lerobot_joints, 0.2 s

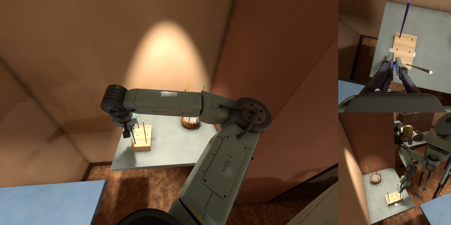R joints 72 107 -71 131 -90 84 -107, 667 -24 180, 45 -6 -89, -15 -99 -1, 4. Torso joints 614. Base. Head -24 38. Camera 235 -35 576, 72 -32 -62, -41 -91 0
{"j1.pos": 71.8, "j2.pos": 107.0, "j3.pos": -70.9, "j4.pos": 131.2, "j5.pos": -90.3, "j6.pos": 83.6, "j7.pos": -107.4, "grip.pos": 3, "t1.pos": 614.5, "forward.pos": 0.0, "left.pos": 0.0, "turn_left.pos": 0.0, "pan.pos": -24.2, "tilt.pos": 38.3}

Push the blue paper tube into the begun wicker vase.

{"j1.pos": 71.8, "j2.pos": 109.1, "j3.pos": -66.4, "j4.pos": 128.0, "j5.pos": -85.6, "j6.pos": 85.9, "j7.pos": -109.8, "grip.pos": 0, "t1.pos": 614.6, "forward.pos": -0.2, "left.pos": -0.1, "turn_left.pos": 0.0, "pan.pos": -24.1, "tilt.pos": 38.2}
